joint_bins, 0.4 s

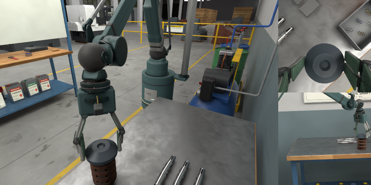R joints -14 38 123 5 80 146, 971 262 145, 14 12 -98, 74 -68 3, 109. Torso joints 186. Camera 1259 596 558, -76 -48 -43, -54 84 0

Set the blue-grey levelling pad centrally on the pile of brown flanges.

128 130 130 127 129 128 200 128
